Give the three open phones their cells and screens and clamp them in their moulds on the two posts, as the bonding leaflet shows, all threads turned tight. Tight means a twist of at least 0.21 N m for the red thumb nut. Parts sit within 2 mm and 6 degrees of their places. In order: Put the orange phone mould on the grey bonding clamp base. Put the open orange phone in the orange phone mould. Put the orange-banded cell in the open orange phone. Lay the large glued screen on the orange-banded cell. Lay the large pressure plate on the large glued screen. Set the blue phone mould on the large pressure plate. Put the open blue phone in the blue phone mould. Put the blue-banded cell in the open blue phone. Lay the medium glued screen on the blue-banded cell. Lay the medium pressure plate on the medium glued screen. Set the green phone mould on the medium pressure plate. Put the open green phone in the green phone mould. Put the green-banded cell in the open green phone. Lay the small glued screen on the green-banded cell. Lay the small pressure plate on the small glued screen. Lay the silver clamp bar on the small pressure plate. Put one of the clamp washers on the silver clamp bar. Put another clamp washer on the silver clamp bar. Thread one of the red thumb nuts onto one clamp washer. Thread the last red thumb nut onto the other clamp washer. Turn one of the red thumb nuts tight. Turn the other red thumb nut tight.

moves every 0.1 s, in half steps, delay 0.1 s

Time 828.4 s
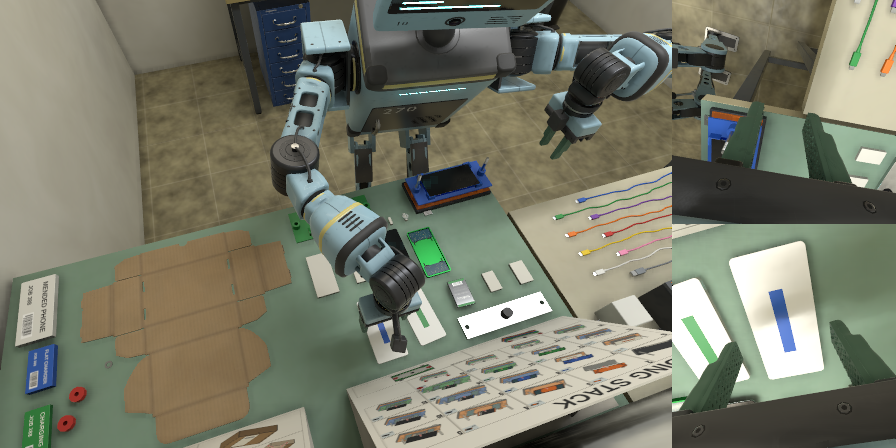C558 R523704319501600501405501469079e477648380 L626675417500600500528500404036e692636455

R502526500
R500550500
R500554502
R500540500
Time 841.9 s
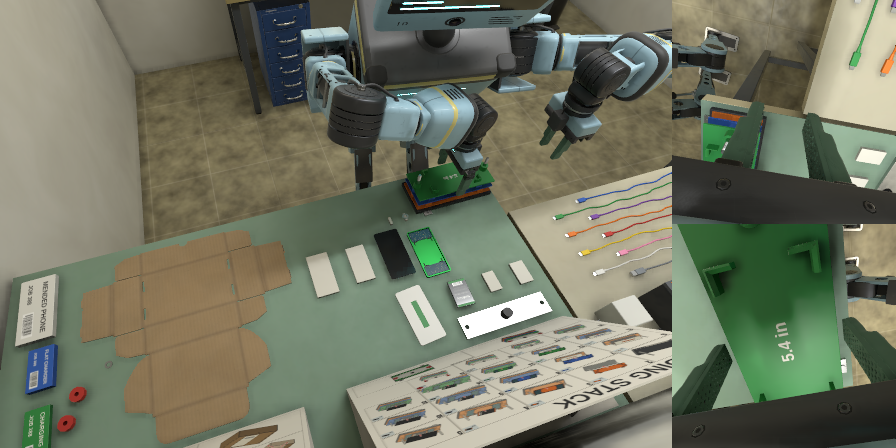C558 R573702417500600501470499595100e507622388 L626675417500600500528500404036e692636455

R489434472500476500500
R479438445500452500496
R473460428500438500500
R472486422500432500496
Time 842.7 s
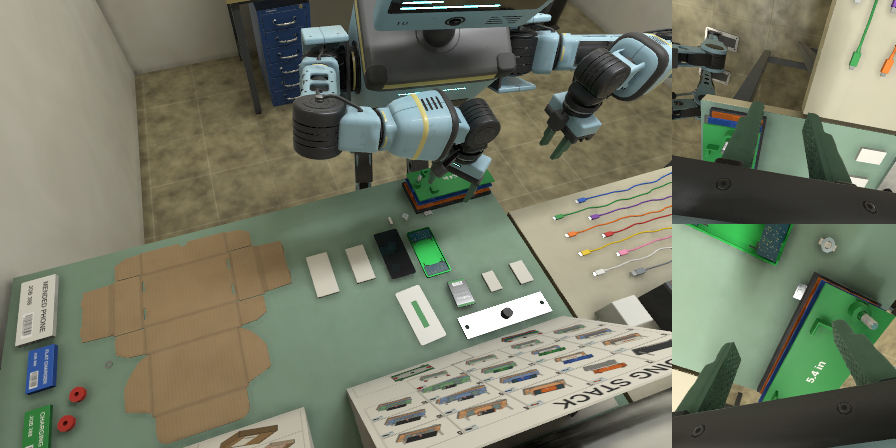C558 R565688394500600501415500552083e489626384 L626675417500600500528500404036e692636455

R473512428500428500500
R472518424498430500495
R472534424498432500500
R473550430500438500500
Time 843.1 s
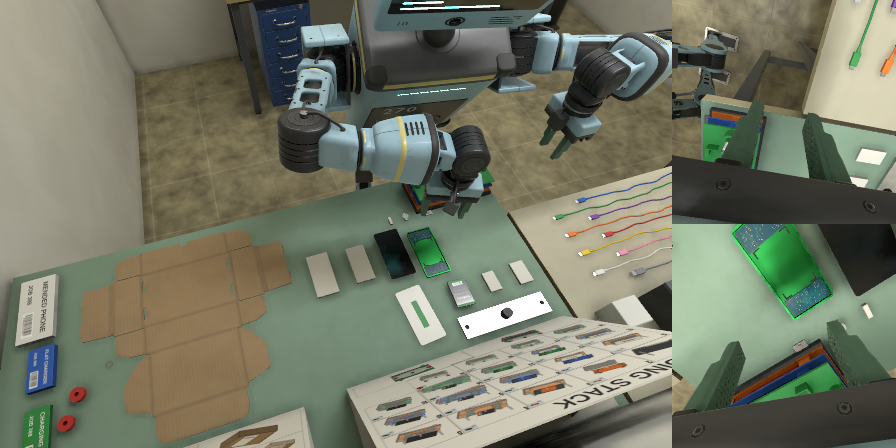C558 R558691378501600501400501502074e482633382 L626675417500600500528500404036e692636455

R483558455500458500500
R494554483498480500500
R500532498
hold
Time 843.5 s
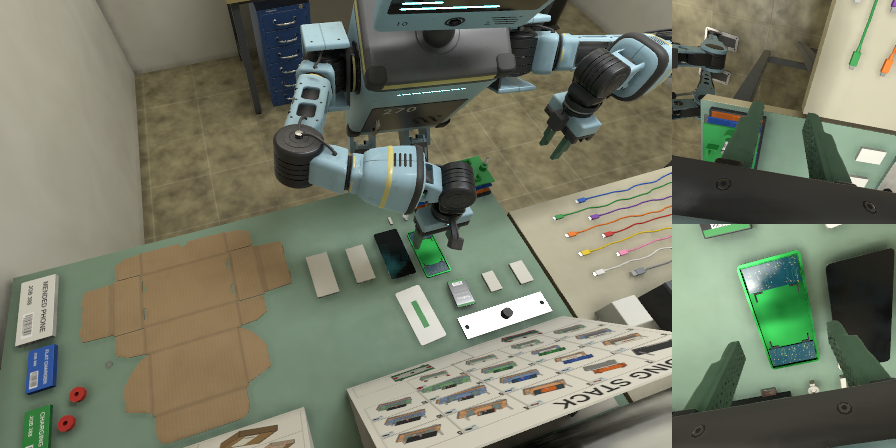C558 R555702368500600501405501470074e479642381 L626675417500600500528500404036e692636455

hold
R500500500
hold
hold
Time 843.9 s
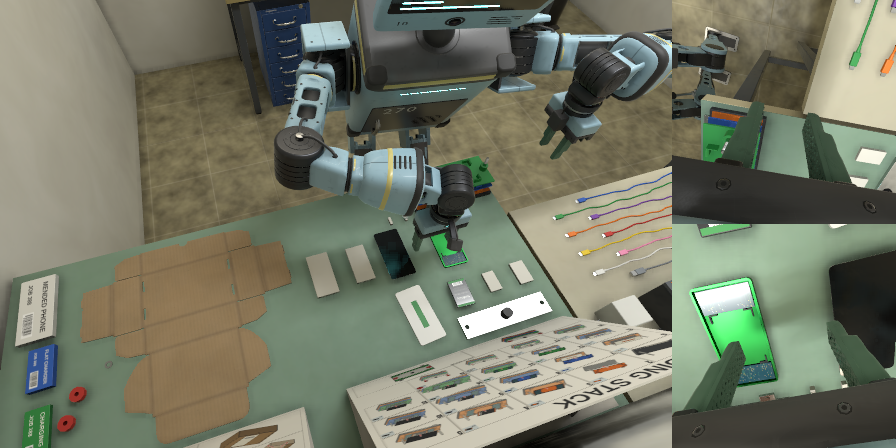C558 R555704368500600501405501470074e479642381 L626675417500600500528500404036e692636455

R514500509e514490499
R528500516500502500500
R533500517
R528500514502502500500
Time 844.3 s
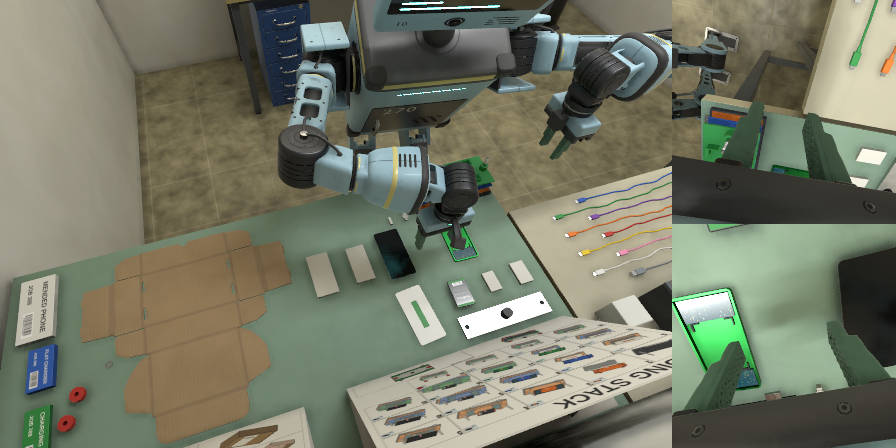C558 R557704369500600501404500470074e482641381 L626675417500600500528500404036e692636455

R516500508
hold
hold
hold
R526500514500502500500
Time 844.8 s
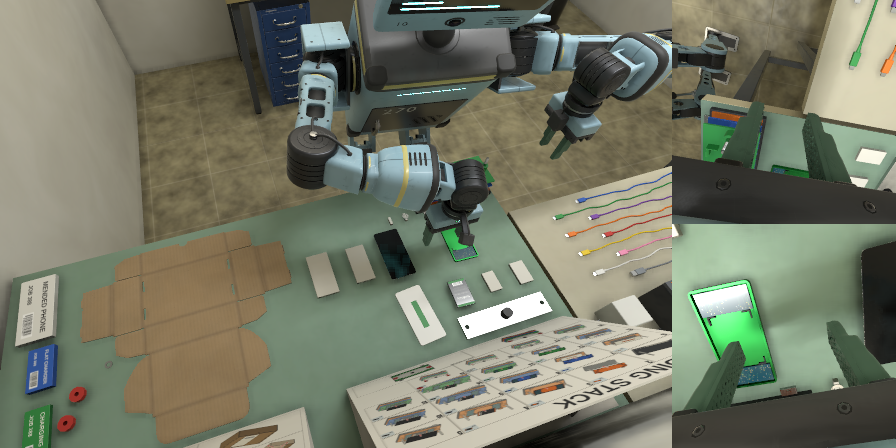C558 R561704371500600502404501471074e486641380 L626675417500600500528500404036e692636455

R552500529500504500500
R559500533498504500500
R552500529
R530500515500502500500
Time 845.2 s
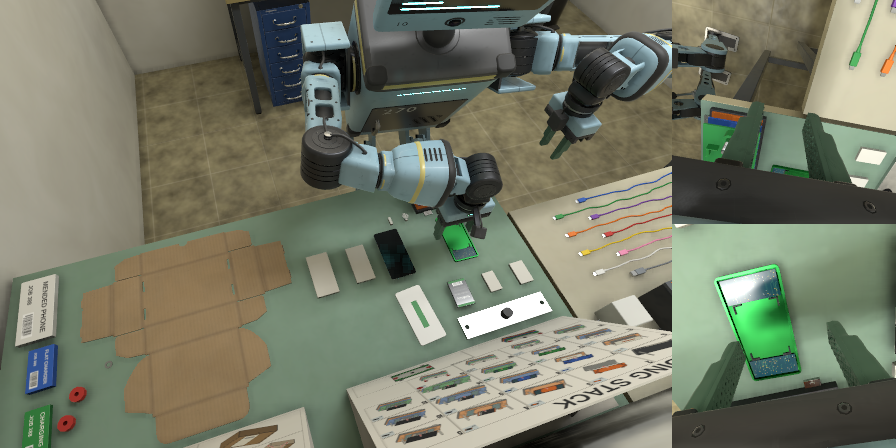C558 R570704376500600501404500473074e494641380 L626675417500600500528500404036e692636455

R509500504
hold
hold
R500526500
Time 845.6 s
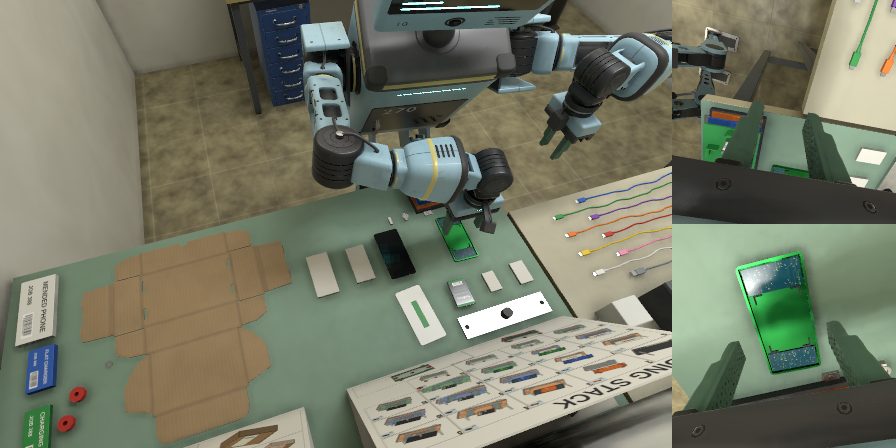C558 R574704378500600501403500474074e498641381 L626675417500600500528500404036e692636455

R500550502
R500554500
R500542500
R500524500
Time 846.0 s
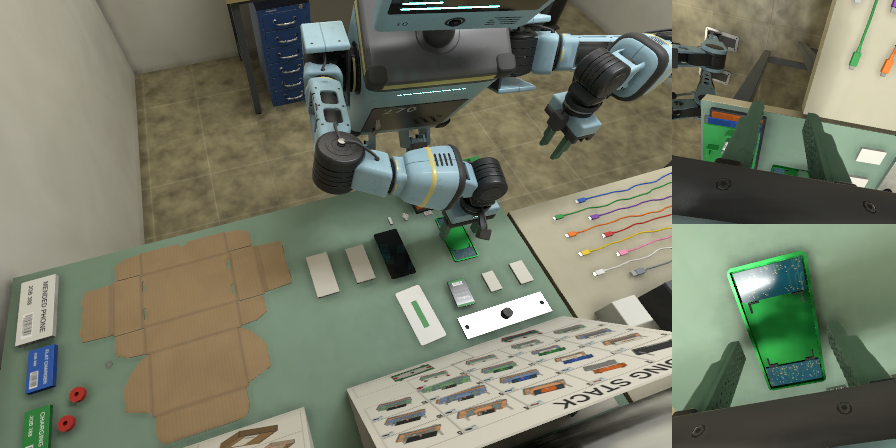C558 R574712378500600501403500474074e498646380 L626675417500600500528500404036e692636455

hold
hold
R500500500500500500485
hold
hold
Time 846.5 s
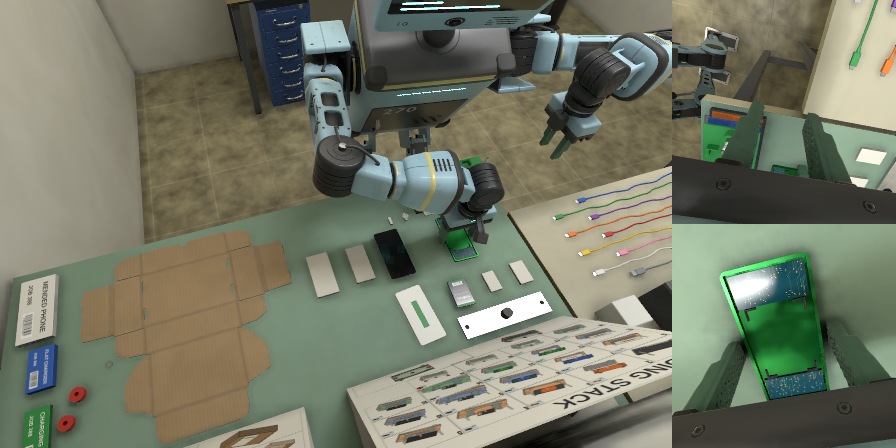C558 R574715378500600501403500474074e499647380 L626675417500600500528500404036e692636455

hold
R500496500
R500476500500500500494
R500450500500502500500e495466503
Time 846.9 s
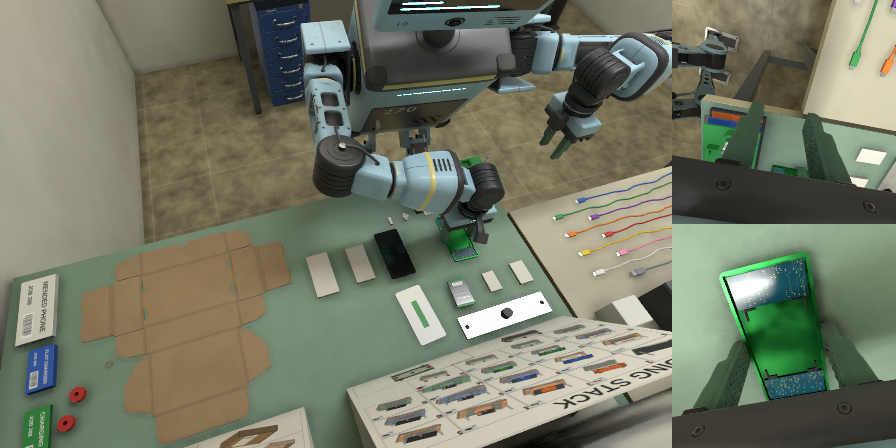C558 R574714378500600501403500474064e499647380 L626675417500600500528500404036e692636455

R499428504500518500500
R500414508500536500500
R498412519500554500500
R500420533500566500500
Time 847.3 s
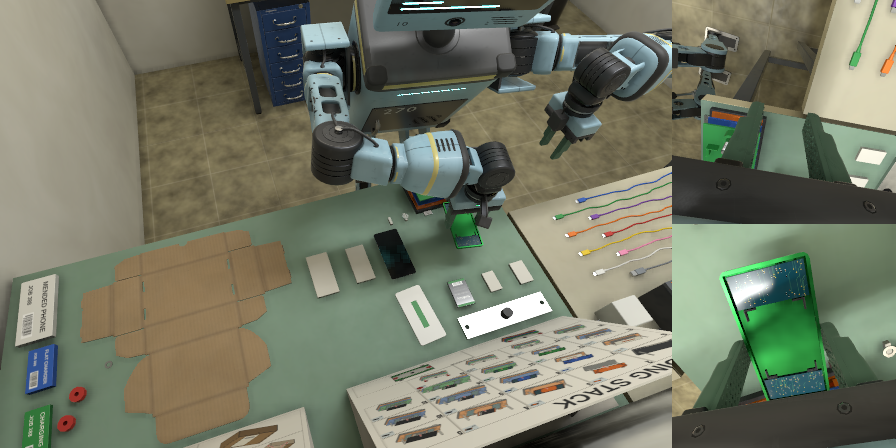C558 R574698380500600501400500493064e498639381 L626675417500600500528500404036e692636455

R499436548500568500500e499446515
R498452560500570500500e501452514
R498472568502572501500e501458514
R498486572502572500500
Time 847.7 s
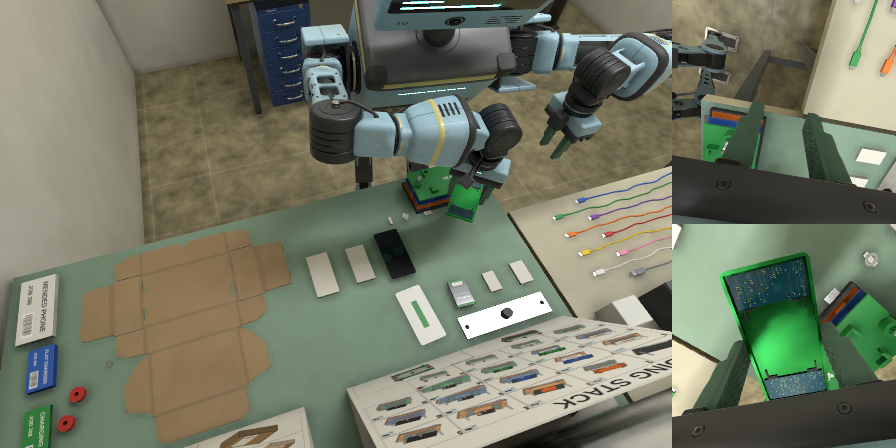C558 R574685391500600501410500544064e497627384 L626675417500600500528500404036e692636455

R497492575500570500500
R498498579500570500500
R499520582500570500500e523468517
R497540577500564500500e528476516
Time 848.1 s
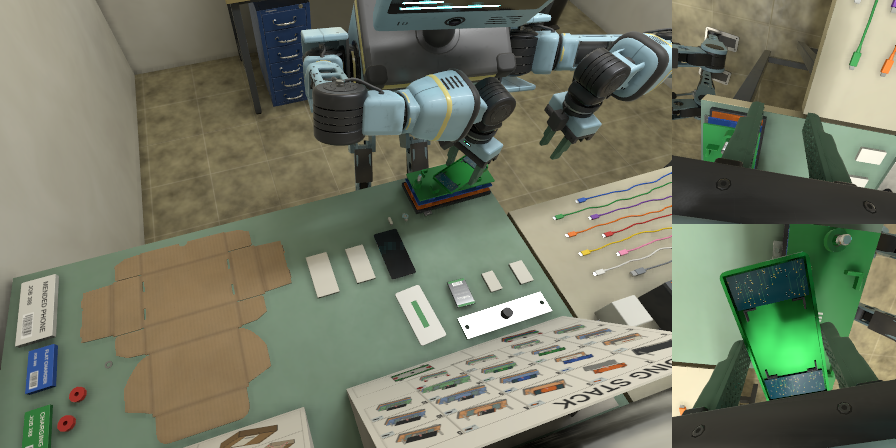C558 R573684408500600501446499584064e499619387 L626675417500600500528500404036e692636455

R497552550502542500500e522496505
R500552518502520500500
R500534502
hold
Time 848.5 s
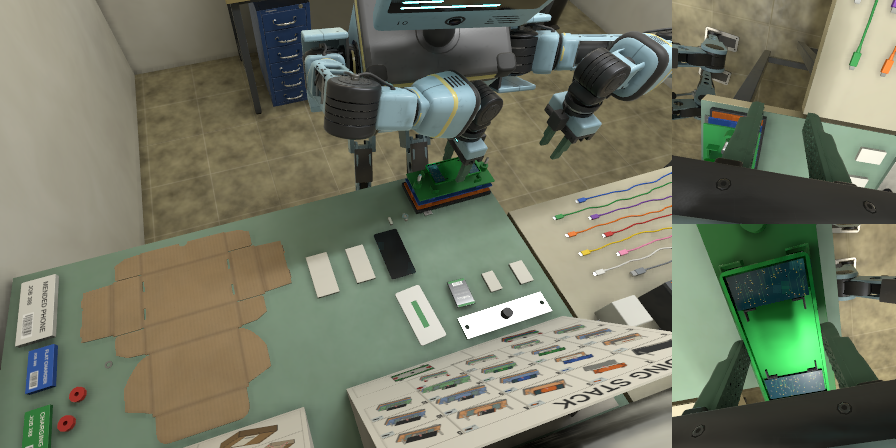C558 R573695417500600501470499595064e505618389 L626675417500600500528500404036e692636455

hold
hold
R500506498
R500514498
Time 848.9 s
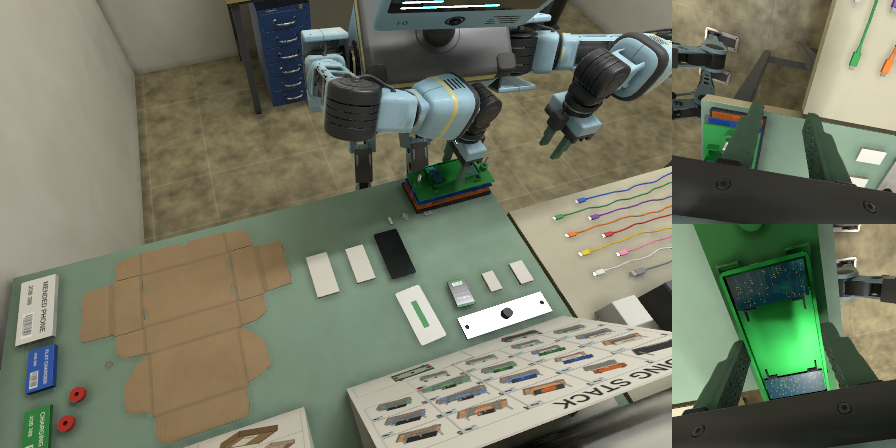C558 R573695417500600501470499595064e505618389 L626675417500600500528500404036e692636455

R500518500
R502518501
R502516501
R500516500
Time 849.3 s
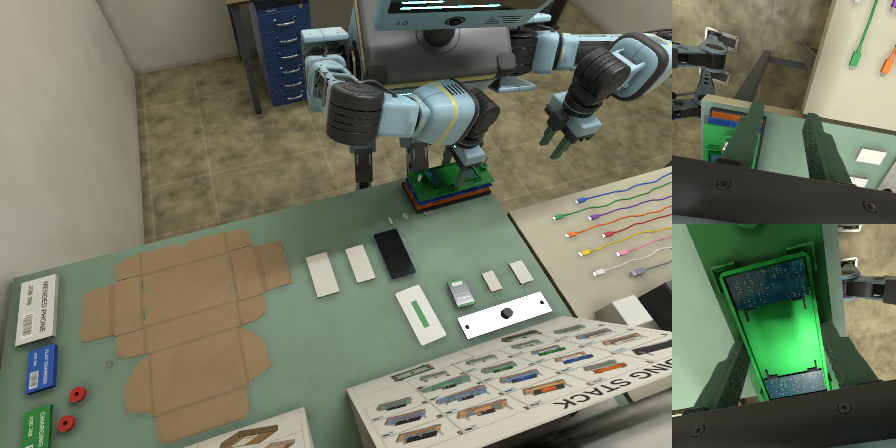C558 R573699417500600501470499595064e506620388 L626675417500600500528500404036e692636455

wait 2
R500500500
hold
R500500500500500500510
R500500500500500500508
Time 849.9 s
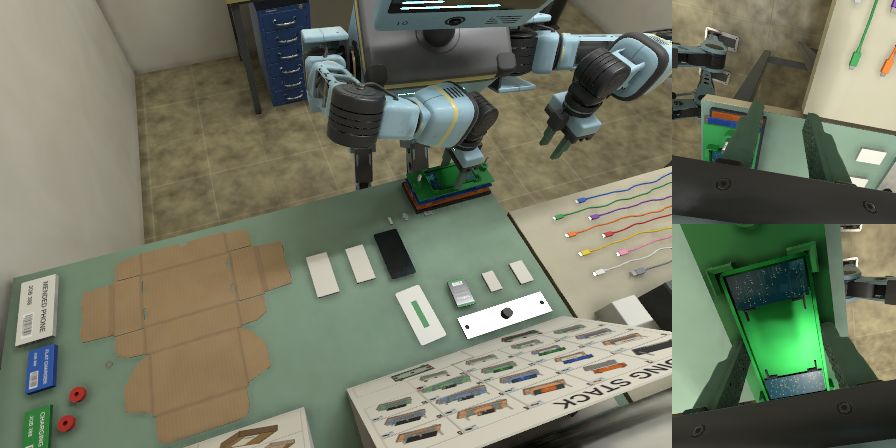C558 R573701417500600501470499595064e506621388 L626675417500600500528500404036e692636455

hold
hold
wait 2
R500478500
R501456494
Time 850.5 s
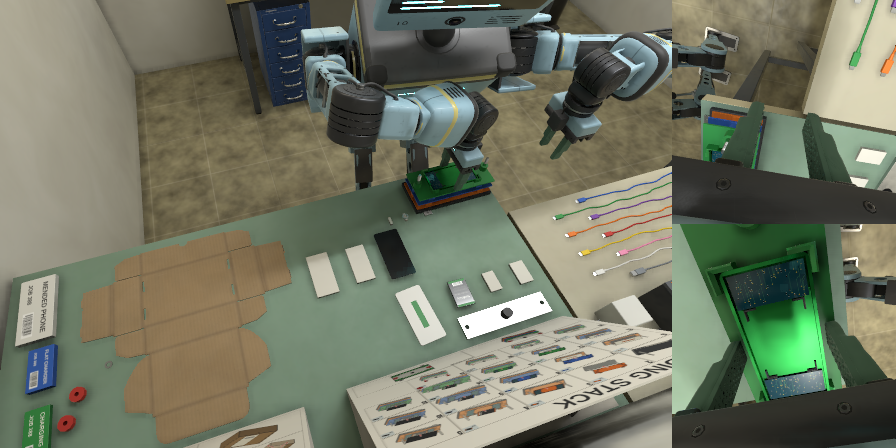C558 R573701417500600501470499595072e506621388 L626675417500600500528500404036e692636455

R497454460
R496466421500502500500
R494484395e463510490
R494500386500502500503
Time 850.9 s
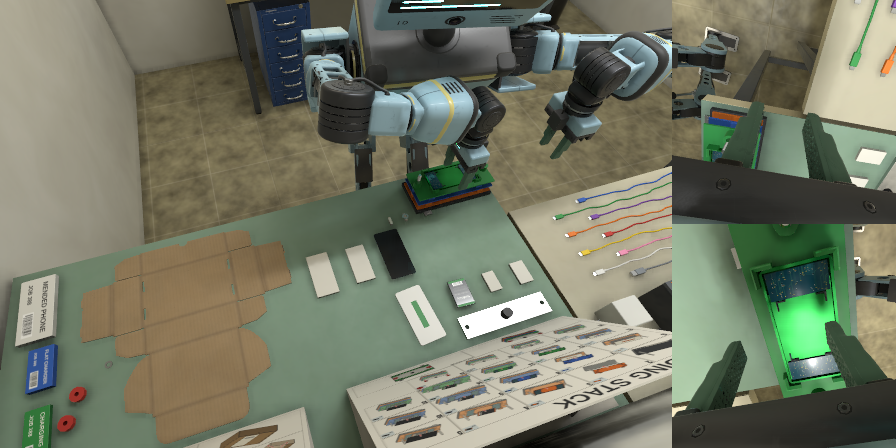C558 R573692408500600501470499595072e501620387 L626675417500600500528500404036e692636455

R493506384
R493510382500504500500
R495510382
R495512382498502500500e506524492
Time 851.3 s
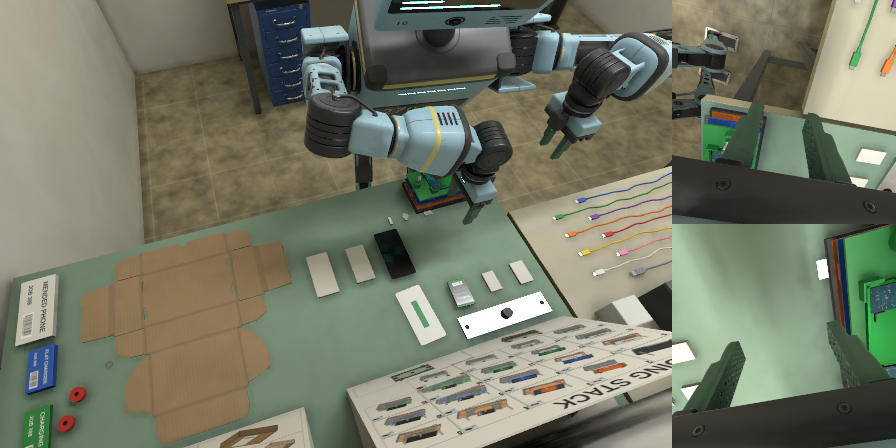C558 R571693383500600502472498596075e496625384 L626675417500600500528500404036e692636455

R495514384498502500500
R496514386498502500500
R494518388498502500500
R496524394
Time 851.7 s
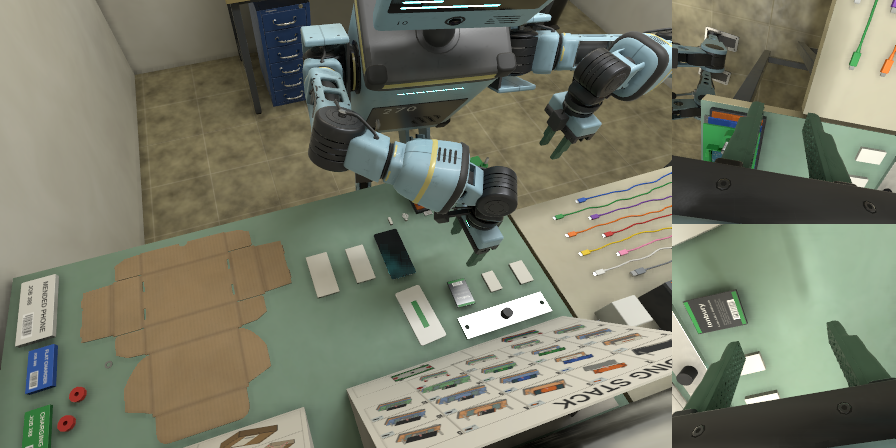C558 R570696357500600502474498596075e499632383 L626675417500600500528500404036e692636455

R496528423498502499500
R501528459
R502518483
hold
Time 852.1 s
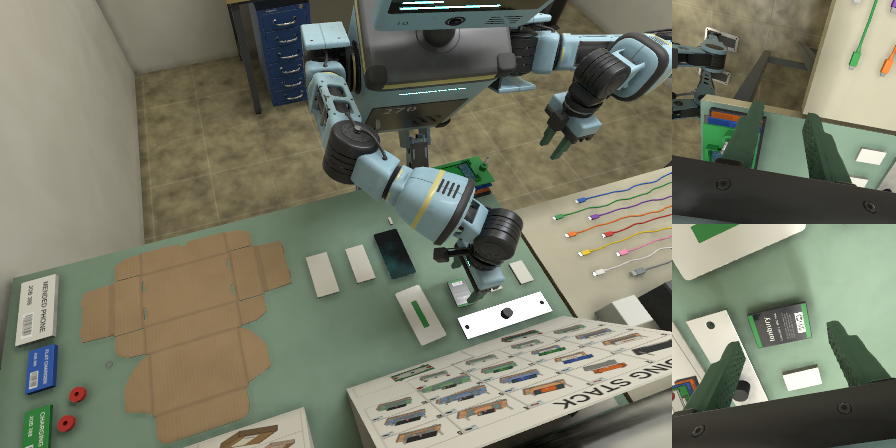C558 R569702340501600502475498597075e505640382 L626675417500600500528500404036e692636455

R502500500500500500500
hold
R500500500
R500504500
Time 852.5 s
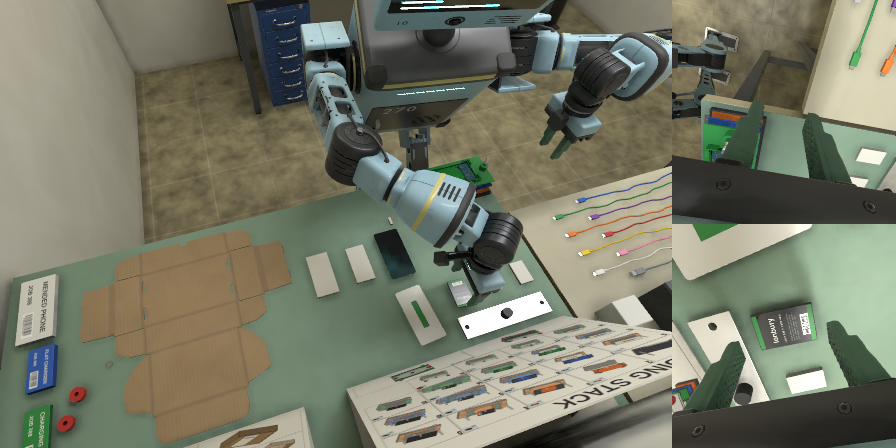C558 R569703339501600502475498597075e506640382 L626675417500600500528500404036e692636455

R500522500
R502544500
R502550500
R500542502
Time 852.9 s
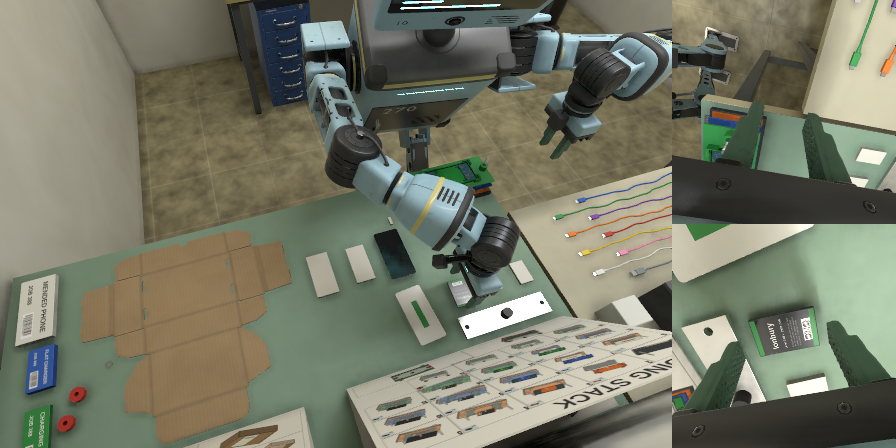C558 R569707339501600502475498597075e506643382 L626675417500600500528500404036e692636455

R500522502
R500506500
hold
hold
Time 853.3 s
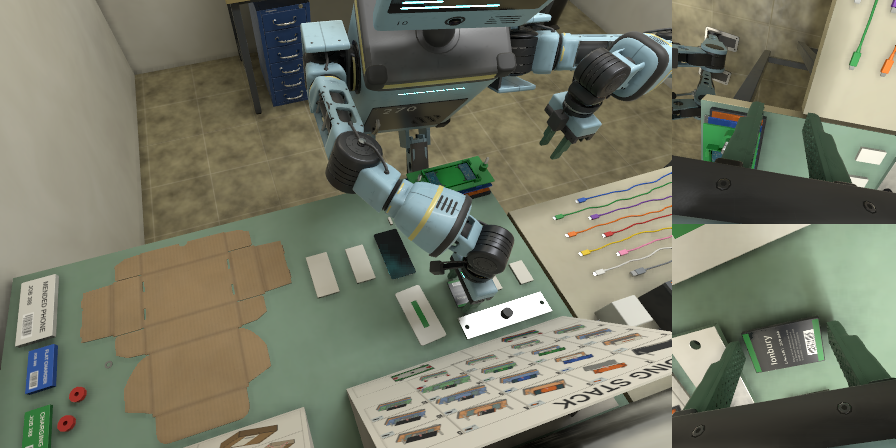C558 R569713339501600502475498597075e506646381 L626675417500600500528500404036e692636455

hold
R500500500500500500487
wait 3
R500498500500500500495
R499480502500498500500
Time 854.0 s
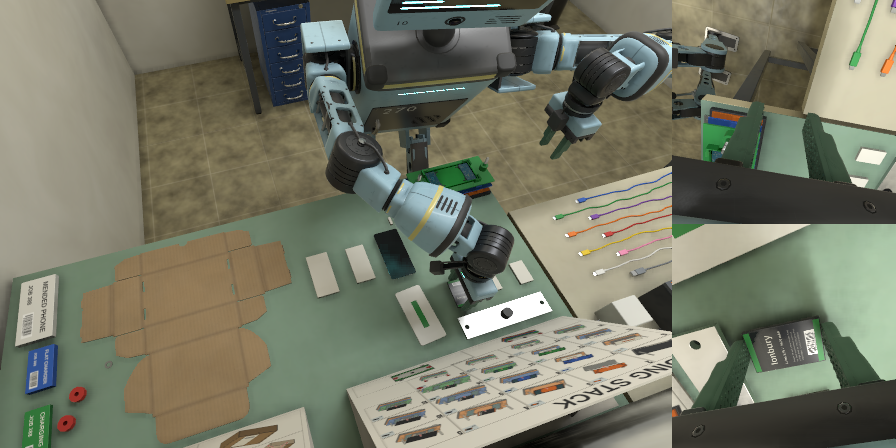C558 R569713339501600502475498597065e506646381 L626675417500600500528500404036e692636455

R500458510500494500500
R502450545500476500500e476454502
R505454581500458500500e464450502
R505462600500446500500
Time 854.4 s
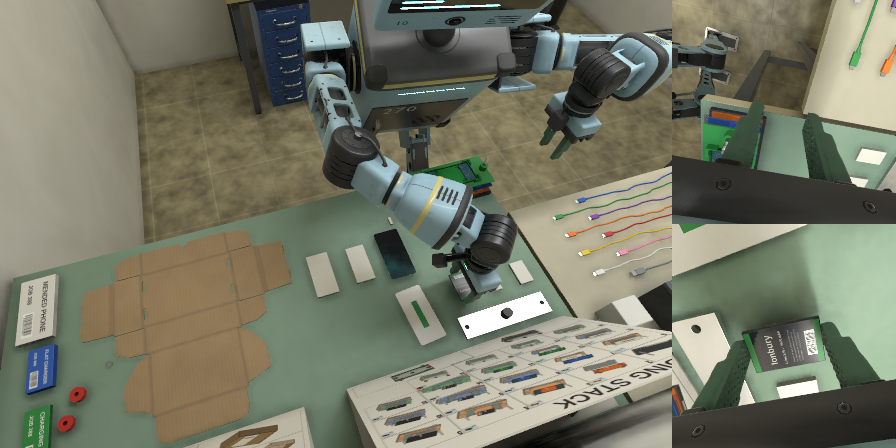C558 R569706344501600501467499594065e503640381 L626675417500600500528500404036e692636455

R505472601500440502500
R506474597500438502500
R505480593502436501500
R505482589502434500500
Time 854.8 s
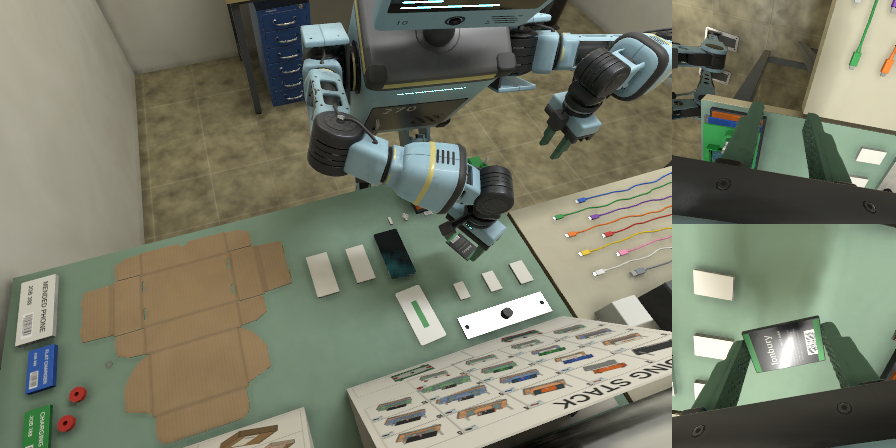C558 R571699365500600500430500571065e497633382 L626675417500600500528500404036e692636455

R506482587502436500500
R506482589502436500500
R507482591500436502500e510482506
R506482595500436502500e514480507
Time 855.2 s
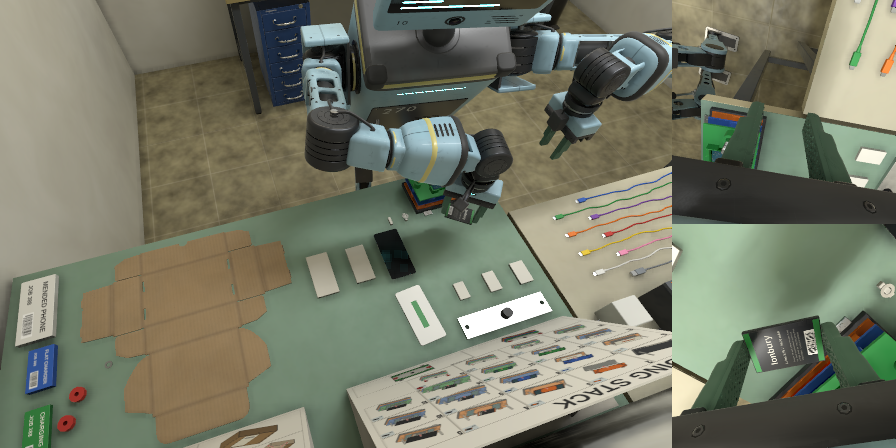C558 R572694385500600501404500529065e496631383 L626675417500600500528500404036e692636455

R507484601502438500500e522486507
R507492607502444500500
R505504601500452500500
R505524565500470500500
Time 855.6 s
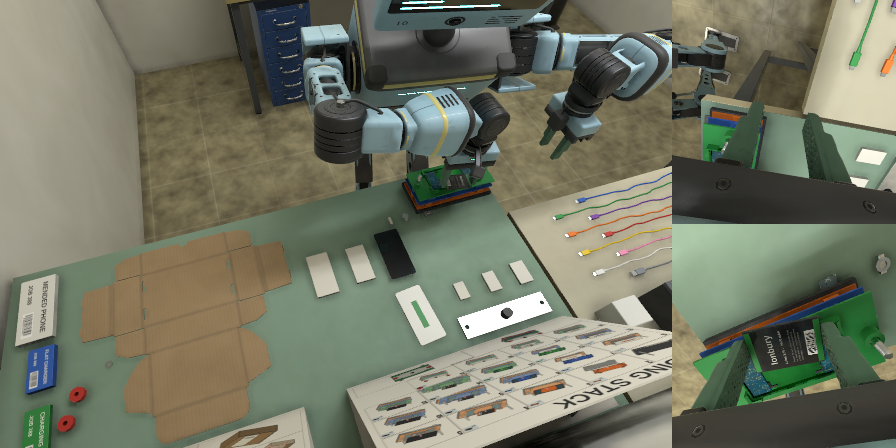C558 R573691407500600501401500483065e500627384 L626675417500600500528500404036e692636455

R502538524
R499528502502498501500
R500510498
hold
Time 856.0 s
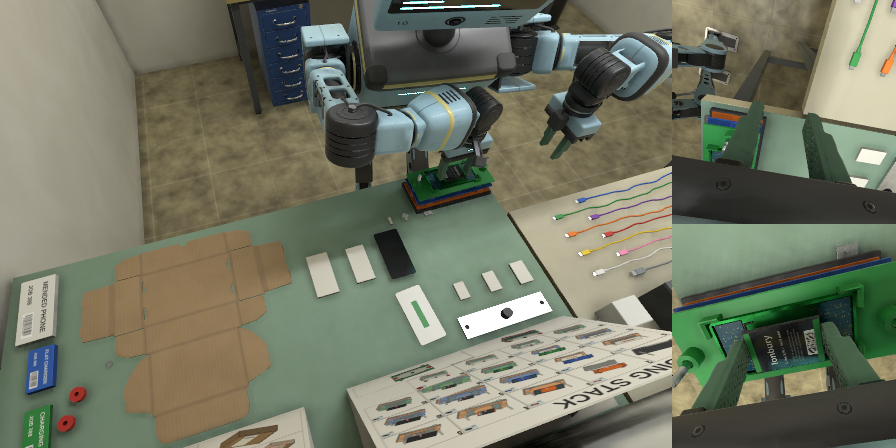C558 R573697415500600501405500469065e505630384 L626675417500600500528500404036e692636455

hold
R500504500
R498510500500502498500
R498512500
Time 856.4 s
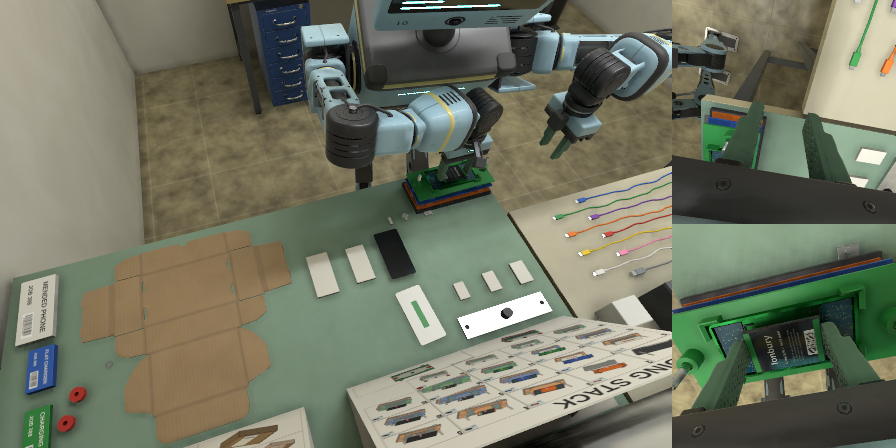C558 R573697415499600501405500469065e505630384 L626675417500600500528500404036e692636455

R500510500
R500506500
hold
hold
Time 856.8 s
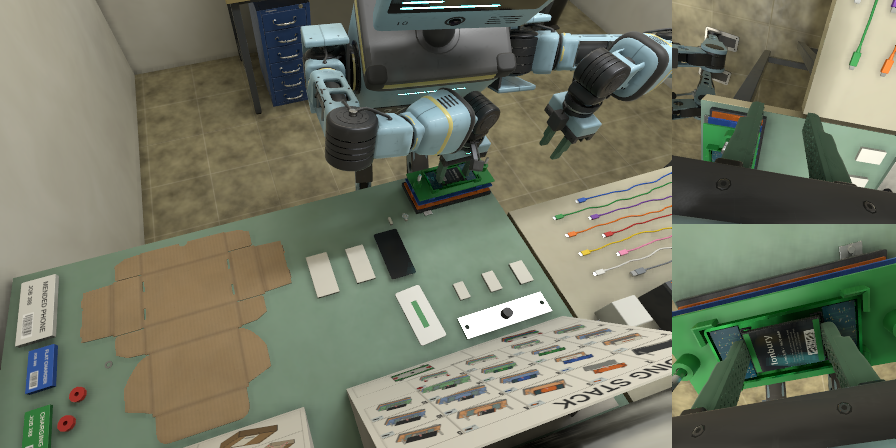C558 R573700415500600501405501470065e505632384 L626675417500600500528500404036e692636455

R500500500500500500510
R500500500500500500509
hold
hold
